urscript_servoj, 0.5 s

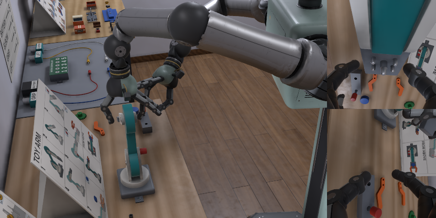R joints 58 66 -70 129 -36 -12 108, 506 -95 106, 42 67 -61, 69 19 70, 32, tips 0 -26 145, 23 103 129, 0 24 146, -23 102 129. L joints 116 4 -120 76 -71 32 -8, 591 35 146, -1 4 -100, 98 20 0, 70, tips 0 44 143, 23 -102 129, 0 -43 145, -23 -103 129. Torso joints 664. Base. Camera 442 1162 876, 2 -85 -53, -100 0 -4
servoj([1.0209, 1.1486, -1.2261, 2.2471, -0.6364, -0.2089, 1.8856]) # right
rq_move(189) # right
set_thumb([0.000, -0.026, 0.145]) # right
set_index([0.023, 0.103, 0.129]) # right
set_middle([0.000, 0.024, 0.146]) # right
set_ring([-0.023, 0.102, 0.129]) # right
servoj([2.0225, 0.0682, -2.0995, 1.3233, -1.2400, 0.5501, -0.1482]) # left
rq_move(114) # left
set_thumb([0.000, 0.044, 0.143]) # left
set_index([0.023, -0.102, 0.129]) # left
set_middle([0.000, -0.043, 0.145]) # left
set_ring([-0.023, -0.103, 0.129]) # left
set_torso([0.664])
set_base([0.000, 0.000, 0.0000])

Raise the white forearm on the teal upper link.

servoj([1.3077, 0.9335, -1.2421, 2.0024, -1.2096, -0.0561, 2.4603]) # right
rq_move(188) # right
set_ring([-0.023, 0.102, 0.130]) # right
servoj([2.0230, 0.0690, -2.0986, 1.3251, -1.2401, 0.5495, -0.1472]) # left
set_middle([0.000, -0.042, 0.145]) # left
set_base([0.000, 0.000, 0.0002])
